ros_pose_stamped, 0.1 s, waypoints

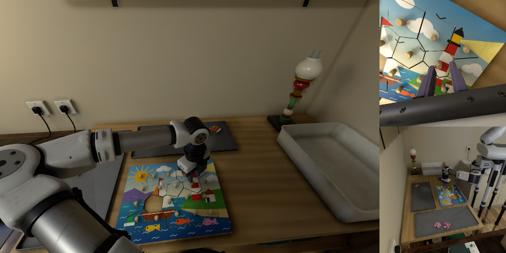R 581 59 60, 0 0 -100, 81 -59 0, 27. Base. Camera 254 15 561, 77 14 -62, 18 -98 0
pose: {position: {x: 0.5812, y: 0.0590, z: 0.0601}, orientation: {x: -0.892, y: -0.453, z: -0.001, w: 0.000}}
gripper: {position: 0.0271}
base: {forward: 0.0000, left: 0.0000, turn_left: 0.000}

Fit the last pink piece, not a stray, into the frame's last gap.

pose: {position: {x: 0.6713, y: 0.0441, z: 0.0751}, orientation: {x: -0.893, y: -0.450, z: -0.001, w: -0.003}}
